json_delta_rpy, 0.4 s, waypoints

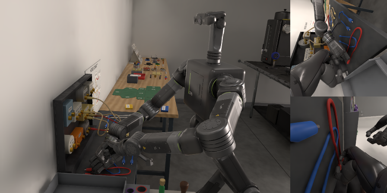R 567 58 822, 72 0 -69, 1 100 1, 9, tips 17 29 106, 18 64 108, 6 43 74, -10 40 66, -21 39 60. L 520 159 917, 71 -9 -70, 12 99 0, 9, tips 18 -29 106, 18 -64 108, 6 -43 75, -10 -40 66, -21 -39 60. Base. Camera 589 1124 1513, -23 -93 -29, -97 22 4

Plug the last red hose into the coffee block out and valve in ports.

{"right": {"position": {"x": -0.1, "y": -1.5, "z": -6.2}, "rotation": {"roll": -0.7, "pitch": 0.3, "yaw": -0.1}, "grip": 0.02, "thumb": {"thumb_x": 1.0, "thumb_y": 5.1, "thumb_z": 0.0}, "index": {"index_x": 1.1, "index_y": -6.2, "index_z": 0.2}, "middle": {"middle_x": 0.2, "middle_y": 0.0, "middle_z": -0.3}, "ring": {"ring_x": 0.1, "ring_y": 0.1, "ring_z": -0.6}, "little": {"little_x": 0.3, "little_y": 0.0, "little_z": 0.1}}, "left": {"position": {"x": 0.5, "y": 0.0, "z": -0.1}, "rotation": {"roll": 0.0, "pitch": 0.1, "yaw": 0.0}, "thumb": {"thumb_x": 0.0, "thumb_y": 0.2, "thumb_z": 0.0}, "index": {"index_x": -0.1, "index_y": -0.1, "index_z": -0.1}, "middle": {"middle_x": -0.1, "middle_y": 0.0, "middle_z": 0.1}, "ring": {"ring_x": -0.1, "ring_y": -0.1, "ring_z": -0.3}, "little": {"little_x": 0.2, "little_y": 0.0, "little_z": 0.1}}, "base": {"forward": 0.0, "left": -0.1, "turn_left": 0.0}}
